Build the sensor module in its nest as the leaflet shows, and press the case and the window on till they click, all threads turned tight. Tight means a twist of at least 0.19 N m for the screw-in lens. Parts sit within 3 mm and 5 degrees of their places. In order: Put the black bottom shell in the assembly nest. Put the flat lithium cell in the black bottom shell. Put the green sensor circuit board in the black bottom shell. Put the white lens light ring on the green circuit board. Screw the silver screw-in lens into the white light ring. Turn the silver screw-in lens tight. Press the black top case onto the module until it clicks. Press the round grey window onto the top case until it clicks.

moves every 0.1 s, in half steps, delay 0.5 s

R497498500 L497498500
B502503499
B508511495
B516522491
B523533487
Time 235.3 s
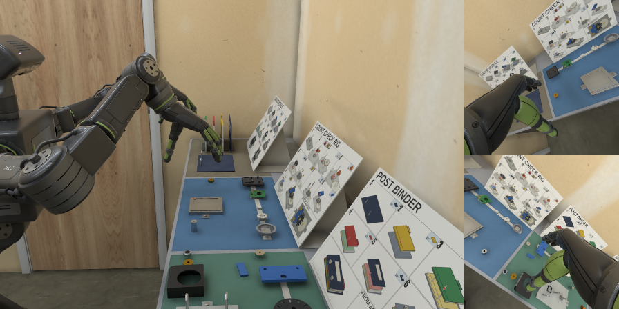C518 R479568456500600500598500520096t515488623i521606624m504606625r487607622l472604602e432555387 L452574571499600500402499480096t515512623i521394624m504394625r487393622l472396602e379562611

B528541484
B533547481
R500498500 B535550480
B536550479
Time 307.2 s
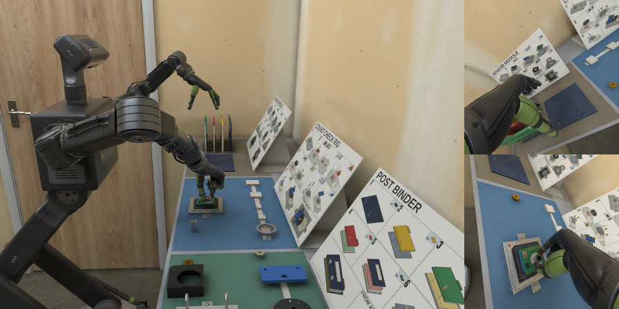C518 R483627529500600500566500575009t515529625i516563626m507543574r490540566l478540559e451543444 L470574637500600500400500493096t515512623i521394624m504394625r487393622l472396602e392567669

R497498500499602498500m500500497r500500497l500500498
R497498500499602498500m500500497l500500498
R497498500499602498500m500500497r500500497l500500498e524498595
R497498500499602498500e518498593
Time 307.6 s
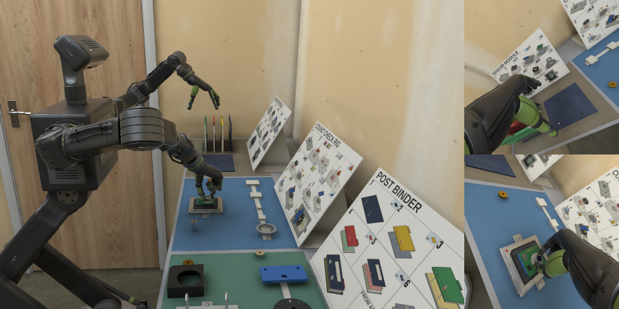C518 R483627528499600500584501554007t514530624i515561625m507543572r490540564l479540558e454549444 L470574637500600500400500493096t515512623i521394624m504394625r487393622l472396602e392568669

R497496500499602498500m500500497r500501497l500501498
R497498500500602500500
R497498500500600500500e504512563
R497498500498600501500t504511497m500501498r499501499l500501498e499500557
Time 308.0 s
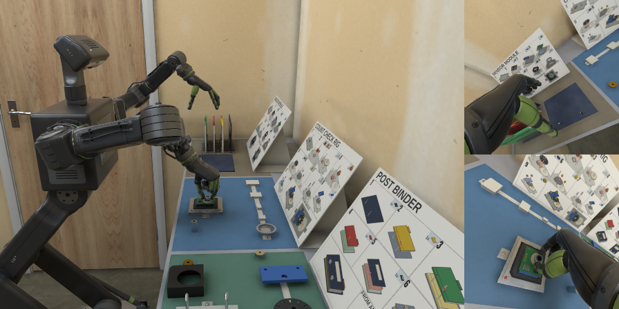C518 R483627528500600500598500481007t514530624i516561625m507544568r490540561l479540555e461551461 L470574637500600500400500493096t515512623i521394624m504394625r487393622l472396602e392568669

R497498500500602500500
R497498500500602500500e502518530
R499498498500600500500t502512497r500502499
R500498500500600500500
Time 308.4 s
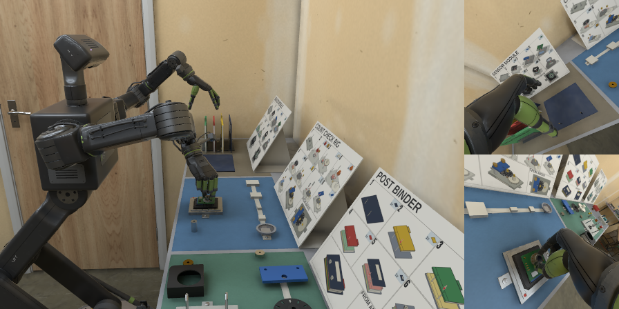C518 R483627529500600501558500419007t514531624i516561625m507544565r491541558l479541553e464553478 L470574637500600500400500493096t515512623i521394624m504394625r487393622l472396602e392567669

R499498498500600500500e505522496
R499498498502600499500
R499500498502600499500
R499500498500600500500
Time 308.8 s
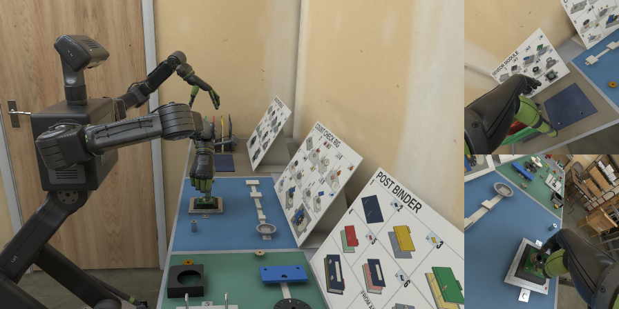C518 R482627529500600500486500401008t516530624i516561625m507545563r490541557l478542551e465555487 L470574637500600500400500493096t515512623i521394624m504394625r487393622l472396602e392568669

R500498497500600500500
R500500497502600499500
R499500498502600499500e491492423
R499498498500600500500
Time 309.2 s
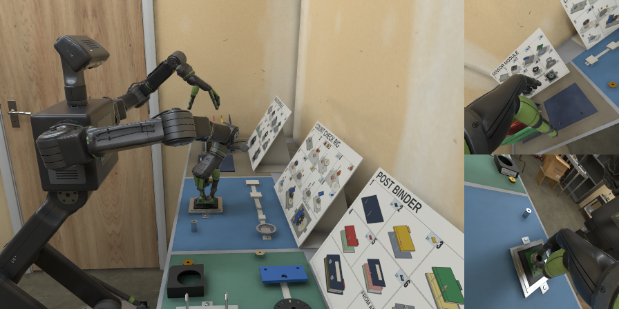C518 R482627529500600500422500438007t515531624i516561625m507545563r490543556l478542551e466559486 L470574637500600500400500493096t515512623i521394624m504394625r487393622l472396602e392568669

R499498496500602500500
R499498496502596499500
R499498496502562499500
Rt501509497i501491497
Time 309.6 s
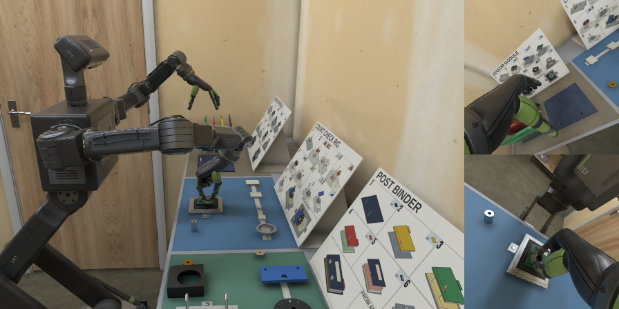C518 R483627529500600500400500508007t515531624i516561625m507545563r490543556l478542551e466562473 L470574637500600500400500493096t515512623i521394624m504394625r487393622l472396602e392568669

R499500498500504500500t500504499i500496499
Rt500499500i500501500
Rt500497500i500503500
R497498497t500495500i500505500
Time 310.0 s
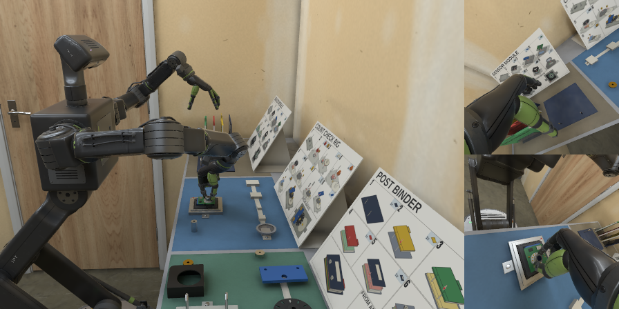C518 R483627529500600500433500574008t515531624i516561625m507545563r490543556l478542551e461558455 L470574637500600500400500493096t515512623i521394624m504394625r487393622l472396602e392568669

Rt500495500i500507500m500499504r500499502l500499501
Rt500497500i500505500r500498506l500498505
Ri500502500m499500506r500499504l500499504
Rm499500506r500497504l500500504
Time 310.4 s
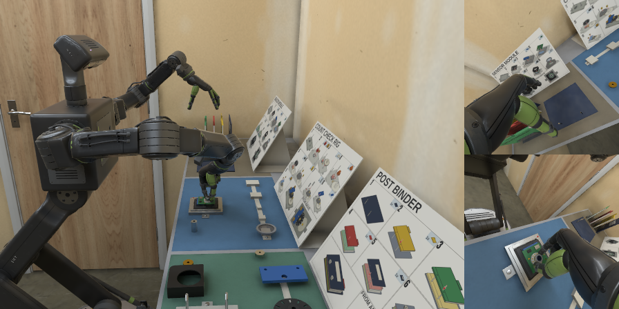C518 R483627529499600500441500581009t515529624i515562626m507545563r490543556l478542551e460557453 L470574637500600500400500493096t515512623i521394624m504394625r487393622l472396602e392568669

Rm500500503r500498504l501499504
R499498498500494500500t500501500m500500502l501499504
R499498498500462500500m500500502
R497498500500424500500r500501501
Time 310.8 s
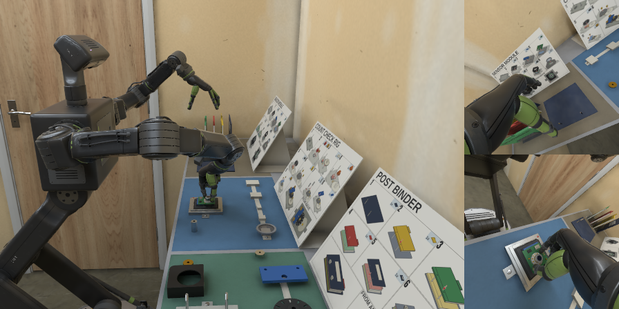C518 R483627529500600500441500581017t515524624i515569626m507544566r490542558l478540552e460557453 L470574637500600500400500493096t515512623i521394624m504394625r487393622l472396602e392568669

R497498500500404500500m500500502r500501501
R497498500500398500500m500500502r500501501
R499498498500398500500r500500501e514506589
R497498497500398500500
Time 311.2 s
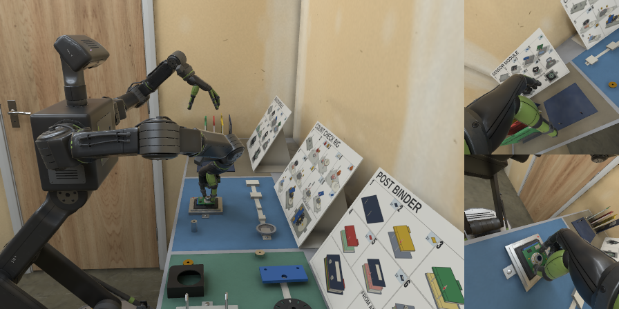C518 R483627529500600500439500580017t515524624i515569626m506544571r490539564l479539558e460557453 L470574637500600500400500493096t515512623i521394624m504394625r487393622l472396602e392568669

R497498497500398500500
R496498498500398500500
R497496497499398498500
R497496497499398498500e494476539
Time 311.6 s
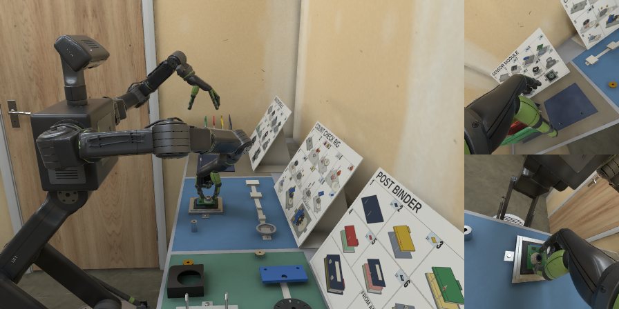C518 R483627529500600500404500527016t515525624i515569626m506543573r490540565l479539559e465562468 L470574637500600500400500493096t515512623i521394624m504394625r487393622l472396602e392568669

R497498497499400498500
R497498497500400500500
R499498498500400500500
R499498498500400500500
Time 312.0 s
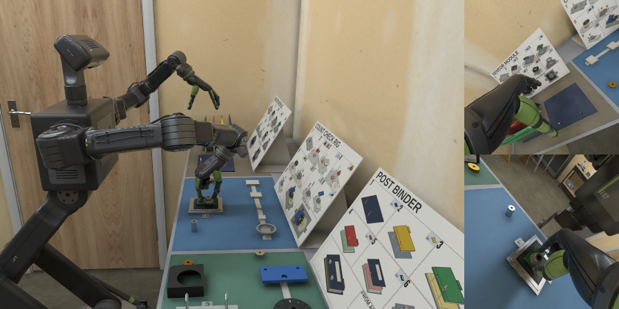C518 R483627529500600501412500453016t515525624i515569626m506543574r490540566l479539559e466561483 L470574637500600500400500493096t515512623i521394624m504394625r487393622l472396602e392568669

R499498496500400500500
R499498496500400500500e492466470
R497498497500400500500
R499496498500400500500
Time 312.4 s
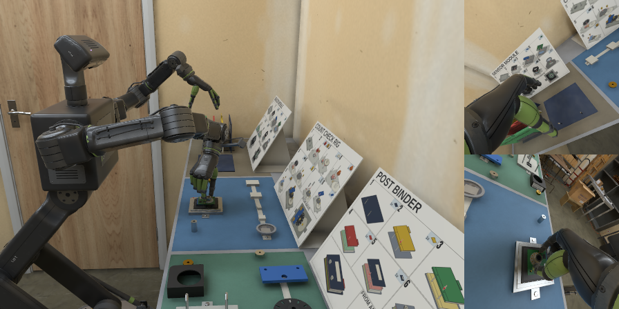C518 R482627529500600501469501405016t515525624i515569626m506543574r490540566l479539559e465556487 L470574637500600500400500493096t515512623i521394624m504394625r487393622l472396602e392568669

R499498498500400500500
R497498497500400500500
R497498497500402500500
R500498497501402502500e476494412
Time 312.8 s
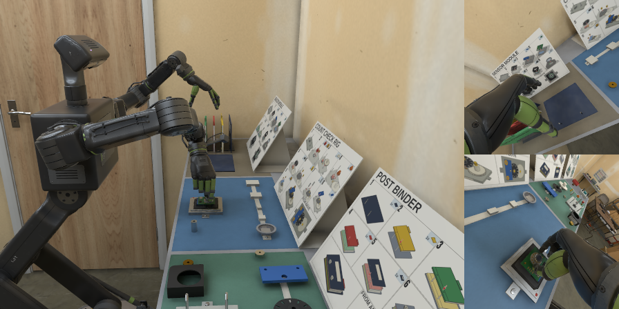C518 R483627528500600500543500410016t515525624i515569626m506543574r490540566l479539559e463550482 L470574637500600500400500493096t515512623i521394624m504394625r487393622l472396602e392568669

R500498497501400502500
R499498498503400500500
R499498498503406500500e469498434
R500498497501412502500
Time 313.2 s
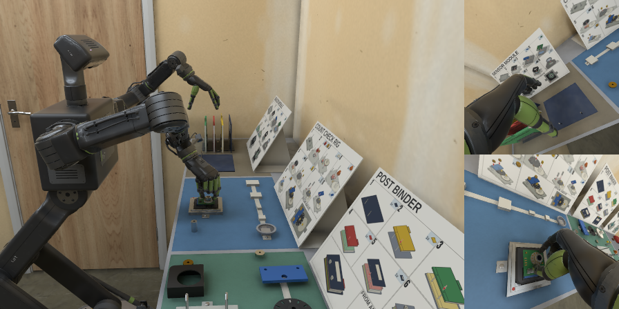C518 R483627529500600500593500464016t515525624i515569626m506543574r490540566l479539559e461545469 L470574637500600500400500493096t515512623i521394624m504394625r487393622l472396602e392567669

R502496499503436500500
R504496499503470500500
hold
R500498497
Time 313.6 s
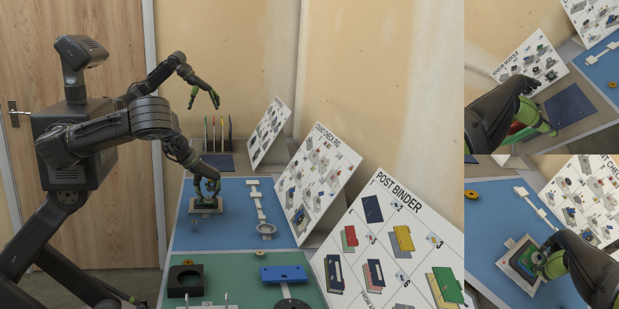C518 R482627529500600499593501538016t515525624i515569626m506543574r490540566l479539559e455545450 L470574637500600500400500493096t515512623i521394624m504394625r487393622l472396602e392568669

hold
Rt500505500i500495500
hold
Rt500505500i500495500e502512493
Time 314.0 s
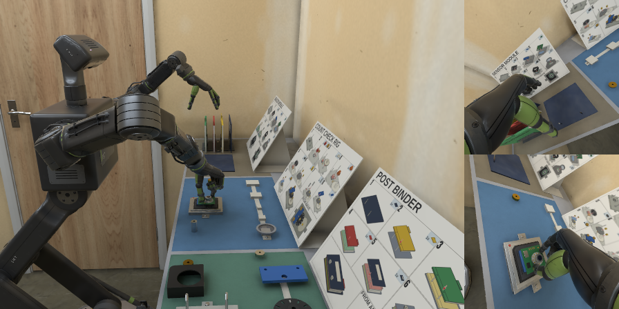C518 R483627529500600500565500576016t515525624i515569626m506543574r490540566l479539559e451542445 L470574637500600500400500493096t515512623i521394624m504394625r487393622l472396602e392568669

Rt500504500i500494500
Rt500504500i500494500
Rt500502499i500497499
Rt501507498i501494498m500500499r500501499l500500499
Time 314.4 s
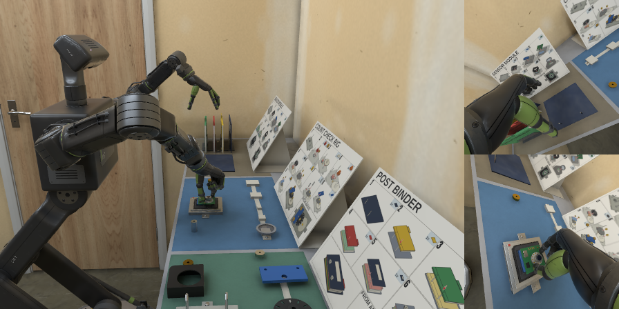C518 R483627528500600500565500576013t515527624i516567626m506543574r490540566l479539559e451542445 L470574637500600500400500493096t515512623i521394624m504394625r487393622l472396602e392568669

Rt501511496i502490496m500500497r500500497l500500497
Rt501512496i502489496l501500497
Rt501512497i502488497m500500497r500500497
Rm500500497r500500497l501501498
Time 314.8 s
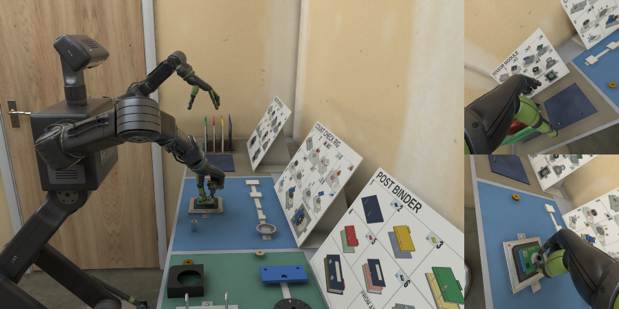C518 R483627528500600500566500575008t515530625i515563626m506543574r490540566l479539559e451544444 L470574637500600500400500493096t515512623i521394624m504394625r487393622l472396602e392568669

Rm500500497r500500497l501501498
R496500498500522500500m500500497r500500497l500500498e507524496
R496500498499560498500i501489496m500500497r500500497l500500498e520548501
R497500497499588498500
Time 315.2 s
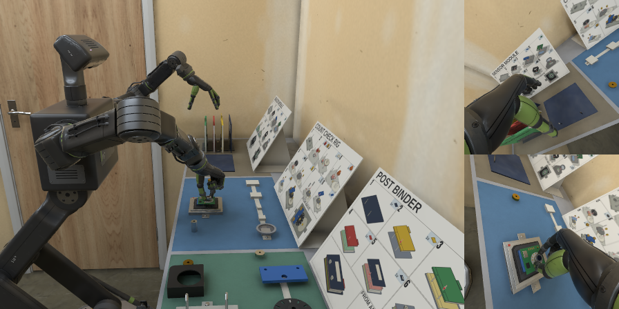C518 R483627528500600500566500575007t515531624i516562625m506544572r490540563l479539556e451544444 L470574637500600500400500493096t515512623i521394624m504394625r487393622l472396602e392568669

R499498498502598499500m500500497r500501498l500501498
R499498498500602497500
R499498498499602498500e533496596
R499498498499602498500m500501498r499501499l500501499
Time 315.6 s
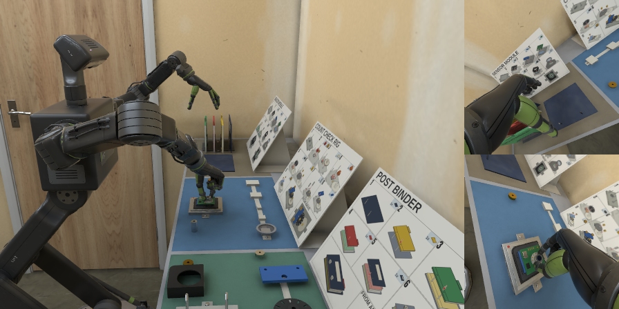C518 R483627528499600500574501567007t515531624i516562626m506544568r490540560l479540554e452545443 L470574637500600500400500493096t515512623i521394624m504394625r487393622l472396602e392568669

R499498498499602498500e520496596
R499498498498602501500
R497498500498602501500t503512497r500502499
R497498500499602498500e510522566
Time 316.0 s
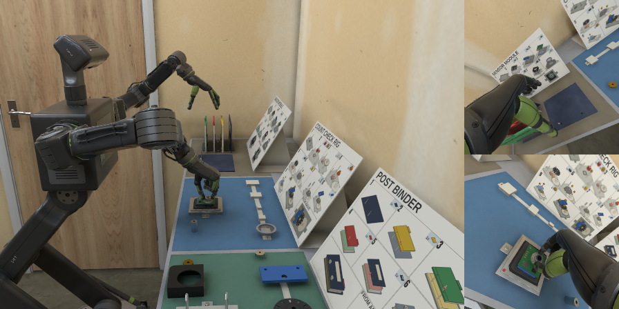C518 R483627528500600501600500500007t514531624i516562625m507544565r491541557l479541552e459551453 L470574637500600500400500493096t515512623i521394624m504394625r487393622l472396602e392568669

R496498498499600498500e501504562
R497498500500600500500e499502551
R499498498500602500500
R499498498500600500500e503520524
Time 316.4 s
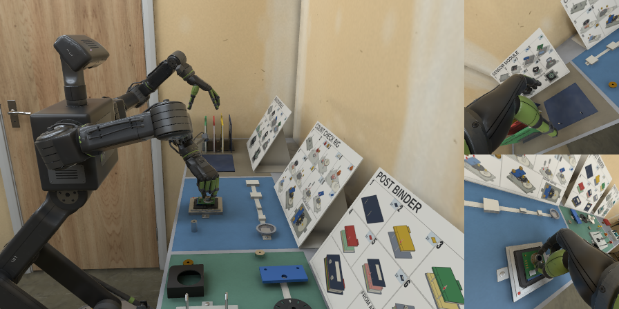C518 R483627529500600501573501431007t514531624i516562625m507545563r490542557l478542551e463551473 L470574637500600500400500493096t515512623i521394624m504394625r487393622l472396602e392568669

R499500498500600500500
R499498498500600500500
R499498498500600500500
R499500498502600499500e505516475
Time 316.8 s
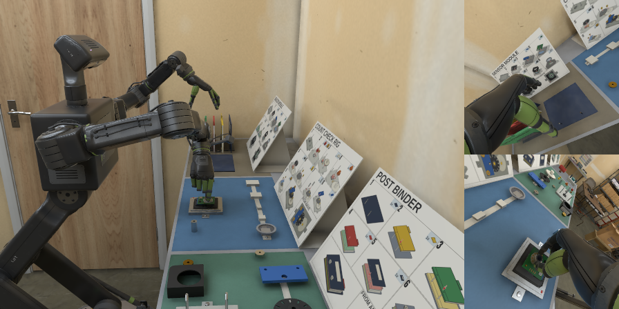C518 R482627529500600500505500400007t515532624i516562625m507545563r490543556l478542551e464553485 L470574637500600500400500493096t515512623i521394624m504394625r487393622l472396602e392568669

R499500498502600499500
R499498498502600499500
R499500498500600500500
R499500498500600500500
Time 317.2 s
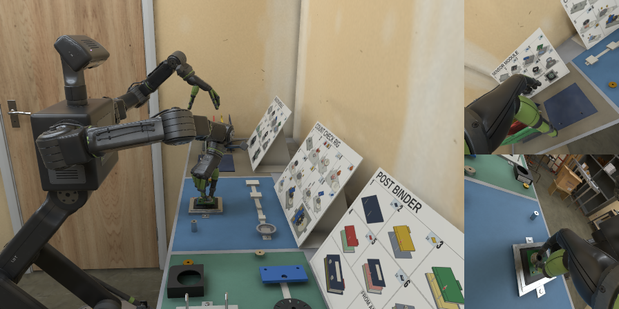C518 R482627529500600500435500424007t515532624i516562625m507545563r490543556l478542551e465558487 L470574637500600500400500493096t515512623i521394624m504394625r487393622l472396602e392568669

R499500498500600500500e486492417
R497500497502600499500
R497500497502600499500
R499498498500582500500
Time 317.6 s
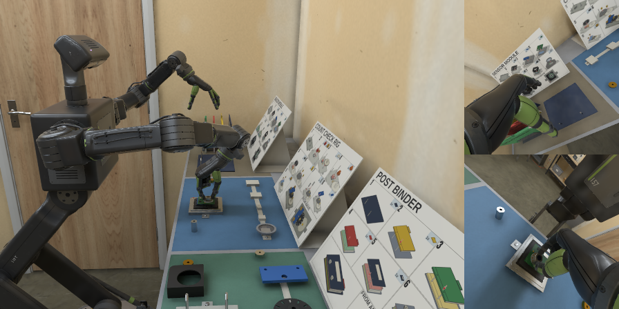C518 R483627529500600500401500490007t516532624i516562625m507545563r490543556l478542551e466561479 L470574637500600500400500493096t515512623i521394624m504394625r487393622l472396602e392568669

R499498498501542502500
Rt501506498i501494498
Rt500501500i500499500
R499500498502500499500t500498500i500502500
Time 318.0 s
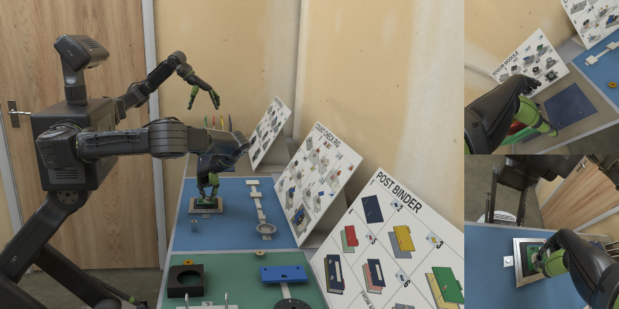C518 R483627529500600500421501561007t516531624i516562625m507545563r490543556l478542551e463560462 L470574637500600500400500493096t515512623i521394624m504394625r487393622l472396602e392567669

Rt500497500i500504500
Rt500494500i500506500m500500502r500499502l500499501
Rm500498504r500498504l500499504
Rt500497500m500498507r500497505l500499503
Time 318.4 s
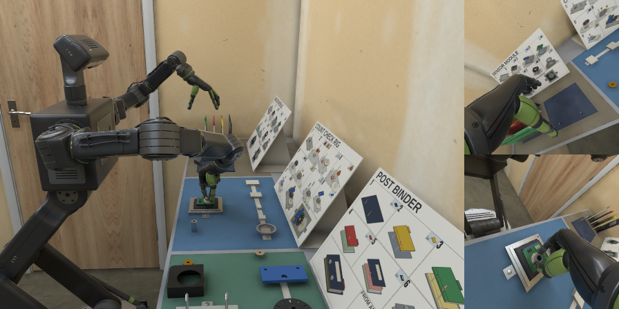C518 R483627529499600500440500580008t516531624i516562625m507545563r490543556l478542551e460558453 L470574637500600500400500493096t515512623i521394624m504394625r487393622l472396602e392568669

Ri499501500m500499507r500499506l501499505
Ri499500500m500501506l500500503
Rr500500504l500500503
R499498498500480500500t500501500m500500502
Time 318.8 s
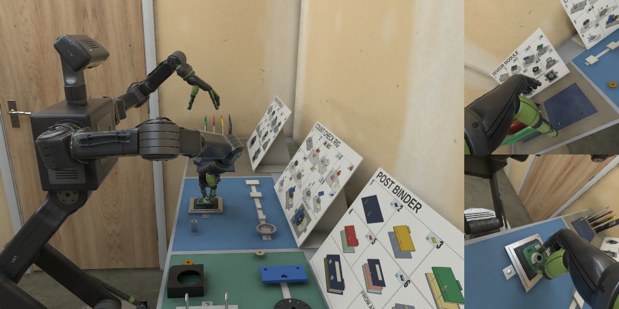C518 R483627529500600500441500580015t515526625i516567625m507545564r490542557l478541552e460558452 L470574637500600500400500493096t515512623i521394624m504394625r487393622l472396602e392568669

R499498498500442500500r500500502l500500501
R497498500500412500500r500500501l501500501e527516580
R497498500500400500500m500500501
R497496500500398500500
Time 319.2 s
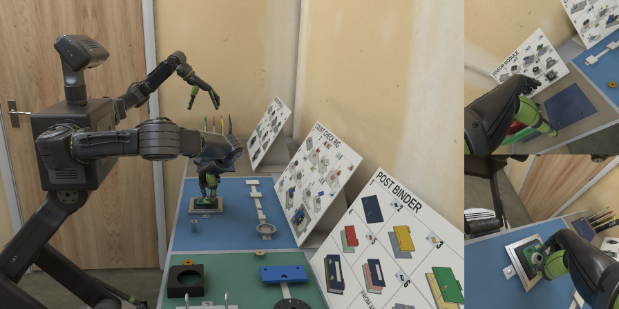C518 R483627529500600500441500580017t515524625i515569626m507543572r490541564l478540557e460558452 L470574637500600500400500493096t515512623i521394624m504394625r487393622l472396602e392568669

R497496497499398498500l500499501
R497498497499398498500
R496498498500398500500
R499498498498398501500e496486559
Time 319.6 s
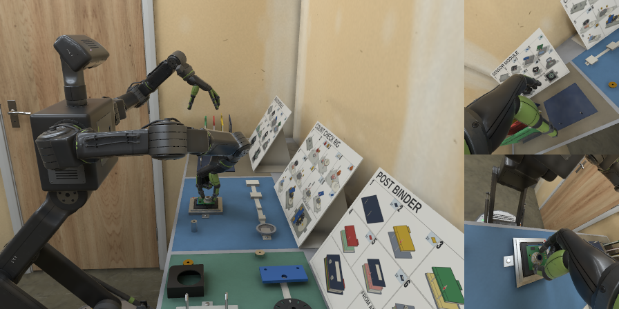C518 R483627529500600501411500545016t515525625i515569626m507543574r490540566l479540558e463560461 L470574637500600500400500493096t515512623i521394624m504394625r487393622l472396602e392568669

R499496498499398498500
R497496497499398498500
R497496497499400498500
R499498496500400500500
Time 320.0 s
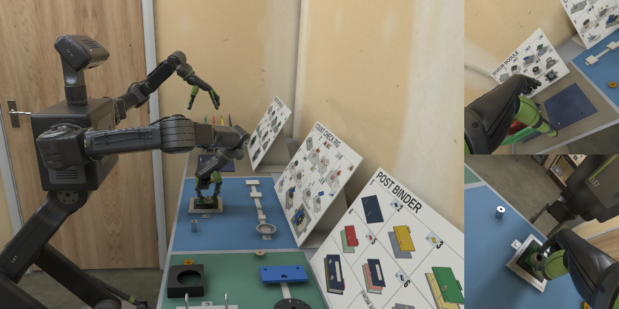C518 R483627529500600501404500471016t515525625i515569626m507543574r490540566l479539559e466562478 L470574637500600500400500493096t515512623i521394624m504394625r487393622l472396602e392568669

R499498498500400500500
R497498497500400500500
R497498497500400500500e492464475
R499498496500400500500
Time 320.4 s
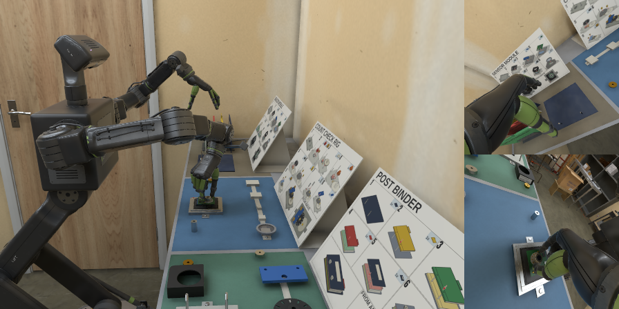C518 R482627529500600500451500413016t515525625i515569626m507543574r490540566l479539559e465558487 L470574637500600500400500493096t515512623i521394624m504394625r487393622l472396602e392568669

R500498497500400500500
R499498498500400500500
R497498497500400500500
R497496497500400500500
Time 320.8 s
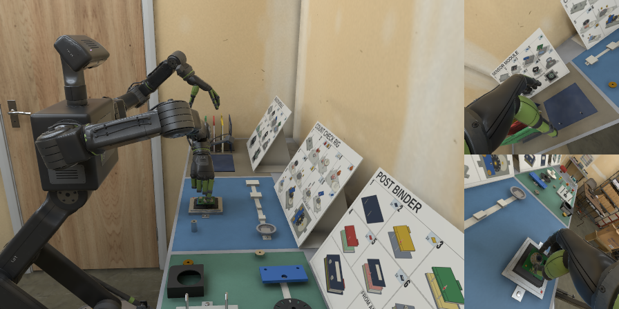C518 R482627529500600500525500403016t515525625i515569626m507543574r490540566l479539559e464553485 L470574637500600500400500493096t515512623i521394624m504394625r487393622l472396602e392568669

R499498498501400502500
R499498498501400502500e474496412
R500498497501400502500
R500498497503404500500
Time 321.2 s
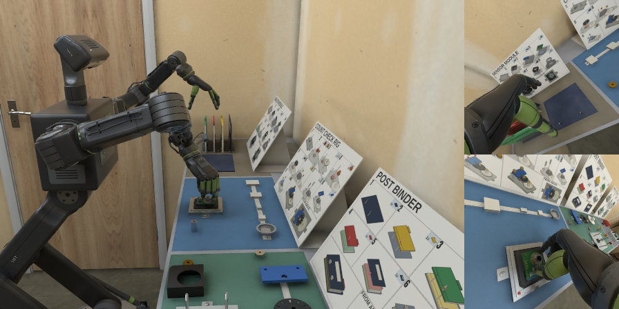C518 R483627529500600500585500447016t515525625i515569626m507543574r490540566l479539559e462546475 L470574637500600500400500493096t515512623i521394624m504394625r487393622l472396602e392568669

R500498497503410500500e471494446
R500498497503422500500
R502496499503452500500
hold
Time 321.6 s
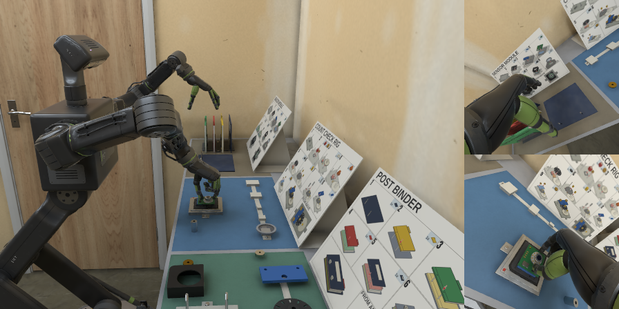C518 R482627529499600499598501520016t515525625i515569626m507543574r490540566l479539559e458544457 L470574637500600500400500493096t515512623i521394624m504394625r487393622l472396602e392568669

hold
R500498497
Rt499506500i500494500
R499500498
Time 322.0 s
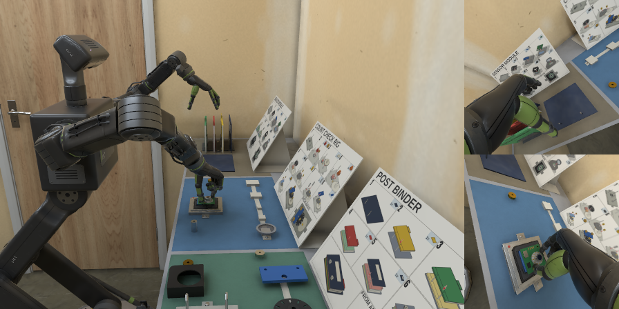C518 R482627528500600500568500574016t515525625i515569626m507543574r490540566l479539559e452543445 L470574637500600500400500493096t515512623i521394624m504394625r487393622l472396602e392568669

Rt500506500i501494500e503510497
R500500500t500505500i501494500
Rt500502499i500497499
Rt501507498i501493498m500500498r500500499l500500499
R497500497500506500500t501512496i501490496m500500497r500500497l501500497
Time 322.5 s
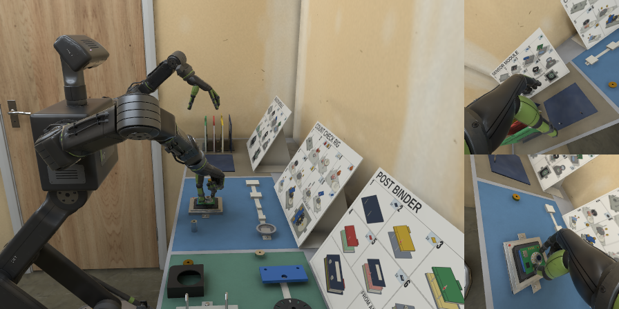C518 R483627529500600500566500576014t515526625i515568626m507543574r490540566l479539559e451542444 L470574637500600500400500493096t515512623i521394624m504394625r487393622l472396602e392568669

R496500498500540500500t502513496i502489496m500500497e512542492
R497498497499576498500i502489497m500500497r500500497l501501497
R499498498499594498500m500500497r500500497
R498498501499600498500m500500497r500500497l500500498
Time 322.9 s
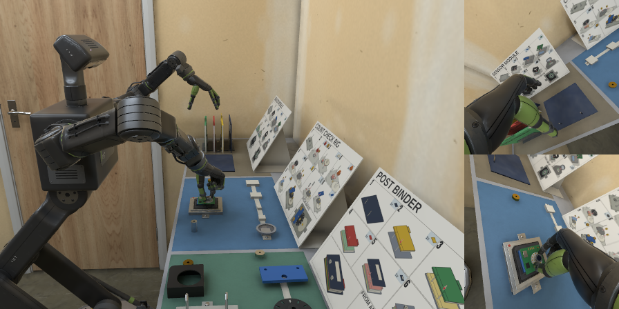C518 R483627529500600500566500575008t515530625i515563626m507543574r490540566l479539559e452543444 L470574637500600500400500493096t515512623i521394624m504394625r487393622l472396602e392568669

R498498501500602497500m500500497r500500497l500500498
R497498500499602498500
R496498498499602498500m500500497r500501497l500501498e524500598
R499498498499602498500
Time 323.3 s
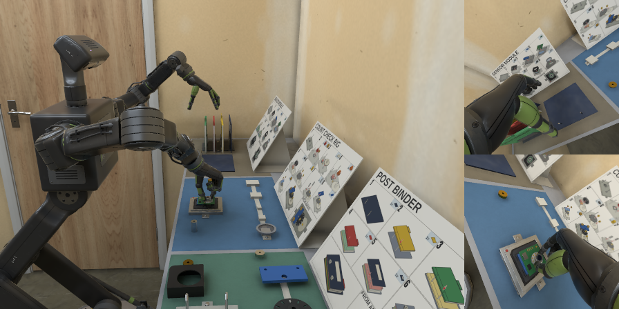C518 R483628528499600500584501554006t514531624i516562625m507543571r490540563l479539556e454549444 L470574637500600500400500493096t515512623i521394624m504394625r487393622l472396602e392568669

R499498498499602498500m500500497l500501498e512508585
R497498500500602500500t504512497m500501498r499501499
R497498500498602501500e505514564
R497498500498602501500e502508557
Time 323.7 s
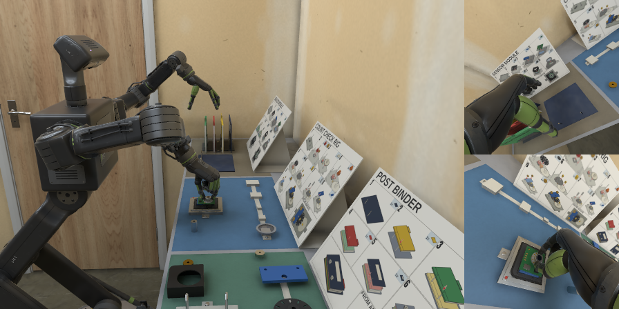C518 R483627529500600500598500482007t514531624i516562626m507543567r490540559l479540554e461551461 L470574637500600500400500493096t515512623i521394624m504394625r487393622l472396602e392568669

R497498500499602498500m500501499r500501499l500501499
R499498498499602498500e500514534
R499498498500602500500
R499498498502600499500
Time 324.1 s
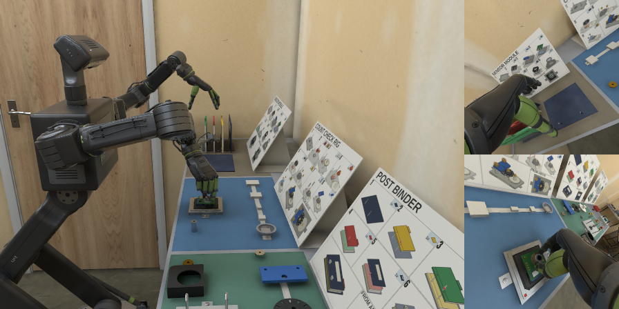C518 R483627529500600501559500419007t514532624i516562626m507544564r490541557l478541552e464553478 L470574637500600500400500493096t515512623i521394624m504394625r487393622l472396602e392568669

R499500498502600499500
R499498498500600500500
R499498498500600500500
R500498497502600499500e503508455
